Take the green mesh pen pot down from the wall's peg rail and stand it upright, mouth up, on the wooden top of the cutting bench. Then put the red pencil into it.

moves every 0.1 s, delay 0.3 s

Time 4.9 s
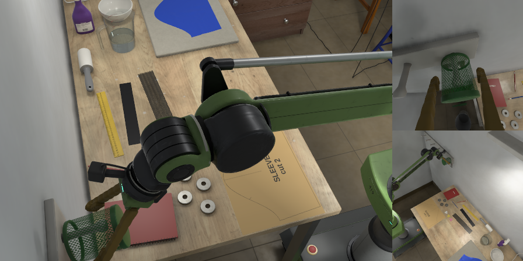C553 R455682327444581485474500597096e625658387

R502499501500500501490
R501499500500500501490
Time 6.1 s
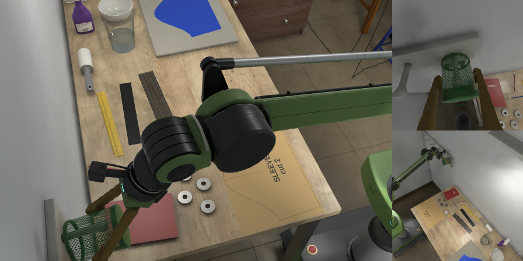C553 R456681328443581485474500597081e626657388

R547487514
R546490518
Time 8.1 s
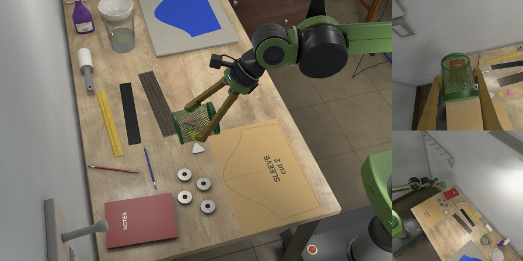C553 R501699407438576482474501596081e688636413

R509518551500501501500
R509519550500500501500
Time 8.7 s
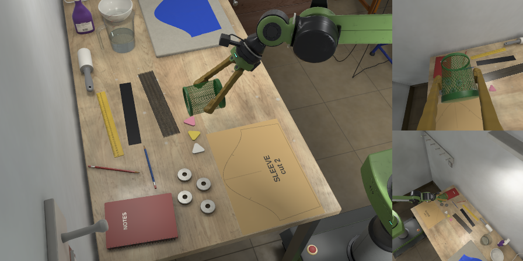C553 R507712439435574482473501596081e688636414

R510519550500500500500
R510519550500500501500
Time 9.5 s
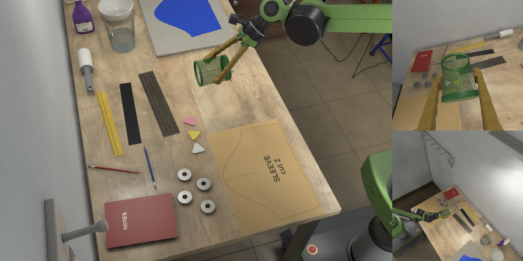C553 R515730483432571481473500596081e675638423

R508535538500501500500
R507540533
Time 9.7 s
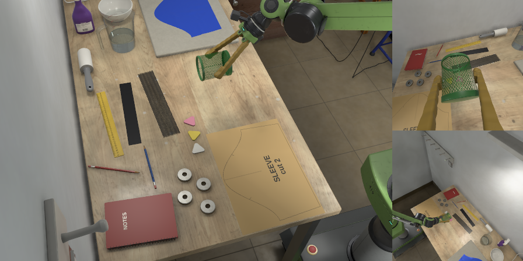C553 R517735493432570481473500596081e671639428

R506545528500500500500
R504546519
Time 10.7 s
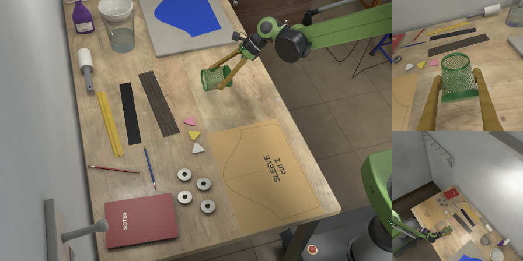C553 R521775517430569481474500597081e650650452

hold
R501504501
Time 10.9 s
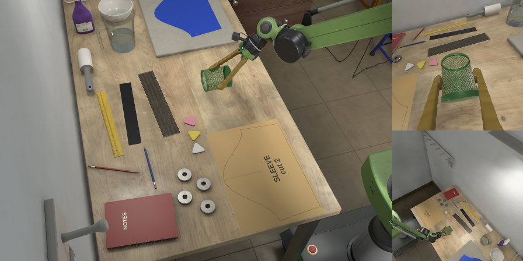C553 R521775516431570481474500597081e650650452

R501512501
R501518500
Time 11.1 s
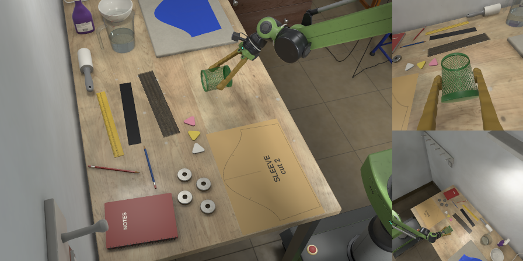C553 R521775516430569481474500597081e650650452

R501519500
R501517500
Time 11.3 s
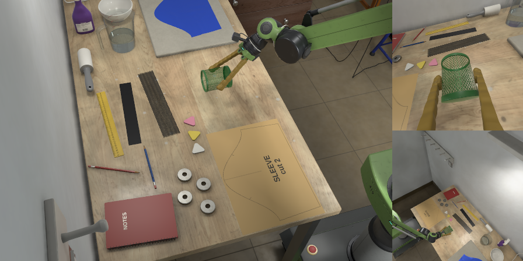C553 R521775516430569481474500597081e650650453

R502513501
R502507501500500500515
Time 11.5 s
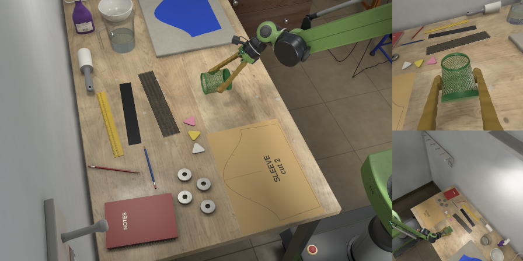C553 R521780516430569481474500597081e648651455

R502504500
hold
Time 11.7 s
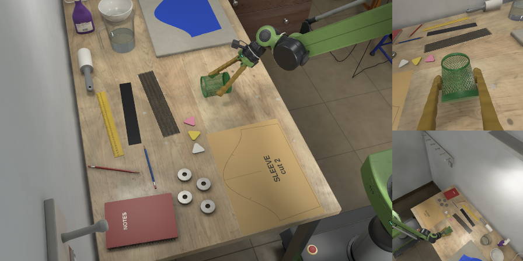C553 R521784516430569481474500597081e646653456

hold
R501500501
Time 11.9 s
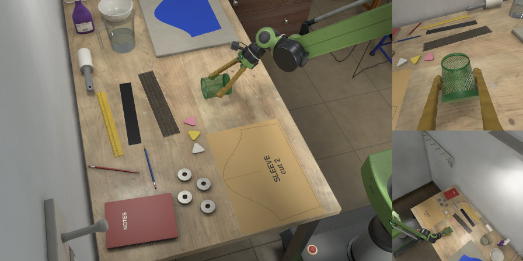C553 R521785516430569481474500597081e646653457

R501498501500500500500
hold
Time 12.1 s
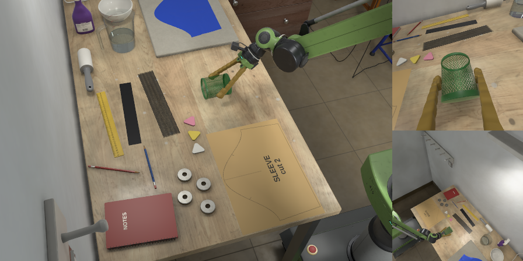C553 R521786516431570481474500597087e645654457

hold
hold
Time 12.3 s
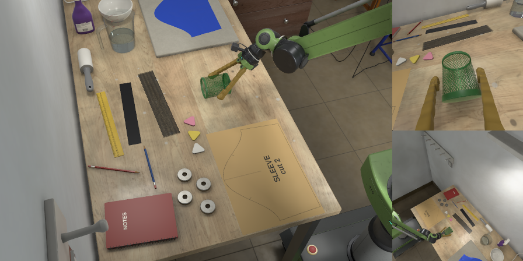C553 R521786516430569481474500597096e645654457

hold
hold
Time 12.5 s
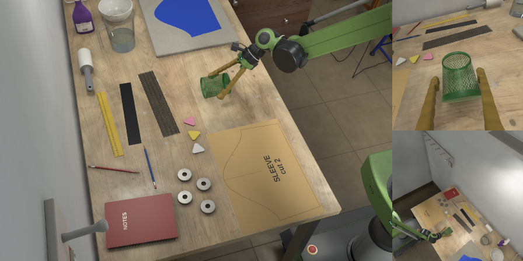C553 R521786516430569481474500597096e645654457

R501500500
hold
hold
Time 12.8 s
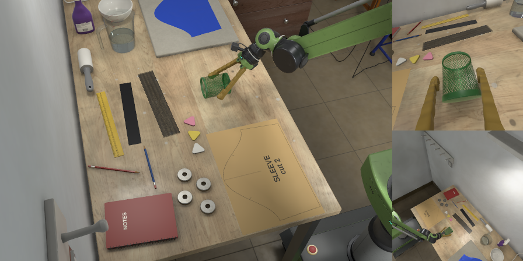C553 R521786516430569481474500597096e645654457

hold
R500499500502500494500
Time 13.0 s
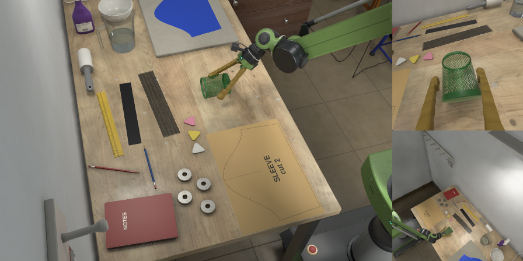C553 R521786516430569481474500597096e645654457

R499499499504500487500
R499499498505500483500
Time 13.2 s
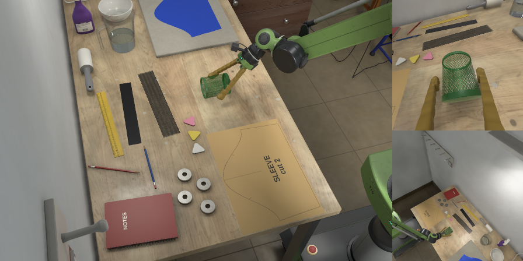C553 R521786516430569481474500597096e645654457

R499499499505500482500
R500499500505500482500
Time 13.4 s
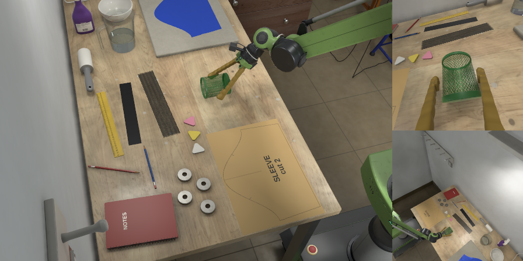C553 R520786516435574482474500596096e645653456

R501500501505500482500
R501500501506500481500
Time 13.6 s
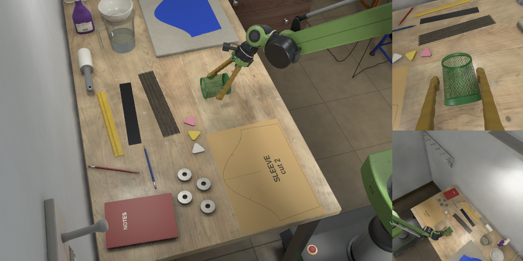C553 R520786516445582485474500596096e645653454

R501500501506500481500
R502499500505500482500
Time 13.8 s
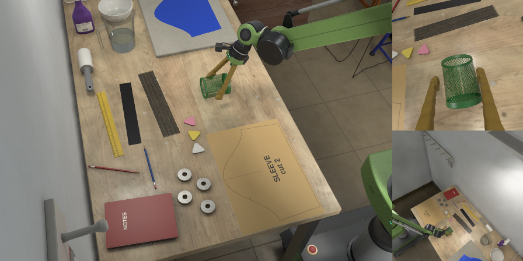C553 R520786516457590488474500596096e643653452

R502500501505500482500
R501500501505500482500
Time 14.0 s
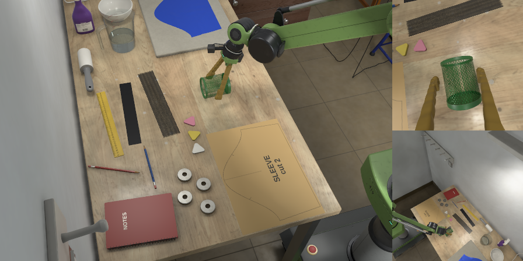C553 R520786516471595492474500596096e640654451

R501500500506500481500
R502499501506500481500
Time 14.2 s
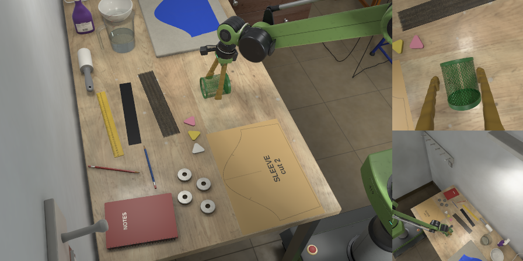C553 R520786516483598495474500596096e637655450

R501499500505500482500
R501499501505499482500
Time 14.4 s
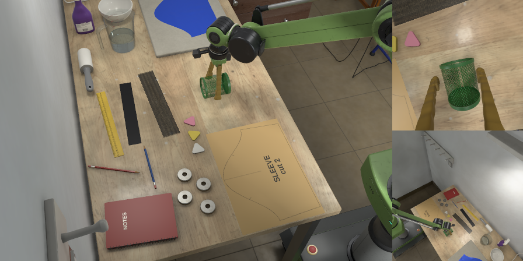C553 R520786516497600499474500596096e632658451

R502499500505499482500
R501499501505500483500
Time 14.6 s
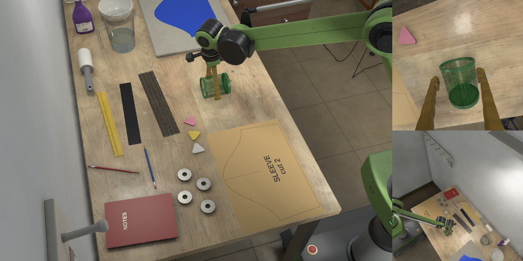C553 R520786516511599503474500596096e627661451

R501500501504500486500
R501499500502500492500
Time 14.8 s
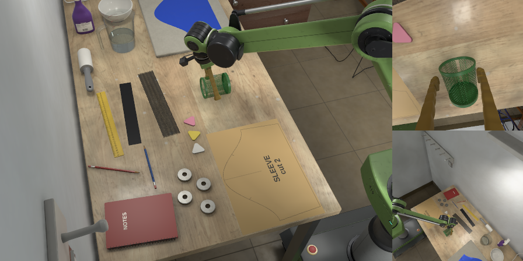C553 R520786516525597507473500596096e622665451

R502499500501500497500
hold
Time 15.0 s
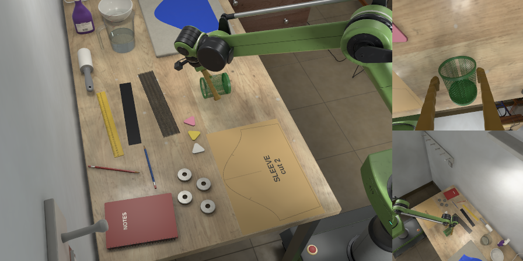C553 R520786516536593510473500596096e616669451

hold
R500499503500500500460
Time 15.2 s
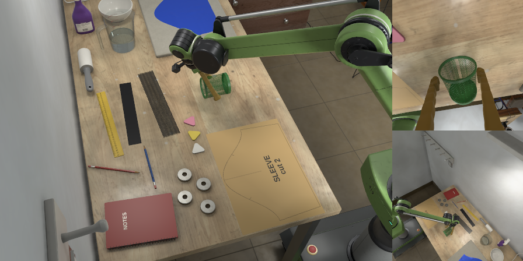C553 R520786516540591511473500596096e613672451

R499499505500500500460
R500499504500500500460
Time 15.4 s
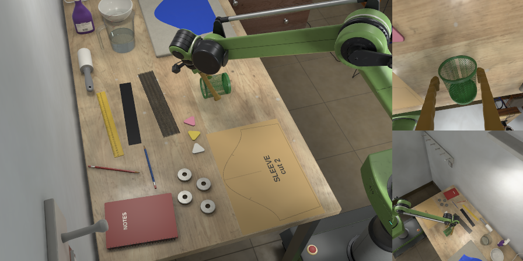C553 R521786516540591511473500596096e613672451

R501498501499500501460
R501492500498500505460
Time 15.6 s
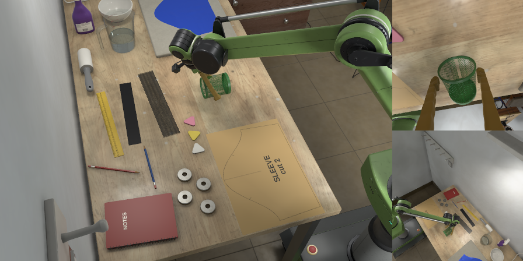C553 R520786517541591512473500596096e613672452

R500486500497500509490
R500485500497500513490
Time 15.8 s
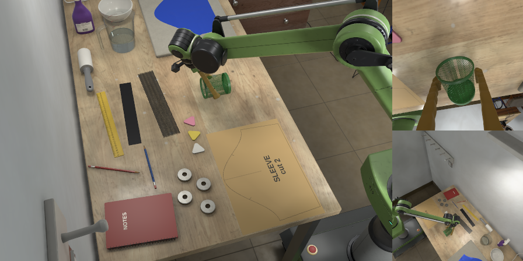C553 R520786517541591511473500596084e612672452

R500489501496500516490
R501490500495500517500
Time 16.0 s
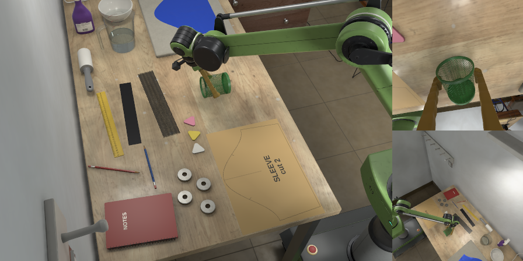C553 R520784517536593510473500596083e614671452

R501490500495500518500
R500492500495500518500
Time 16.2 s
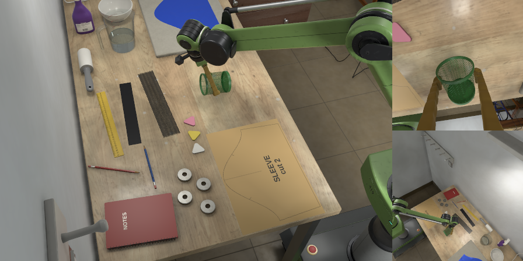C553 R520782517527596507473500596082e619667451

R500492500494500518500
R500493500494500518500
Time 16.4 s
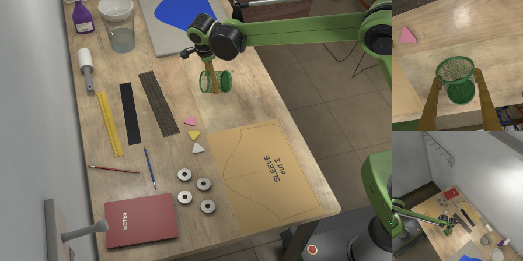C553 R520780517514599504473500596082e625662450

R501494500495500518500
R501494500495500518500
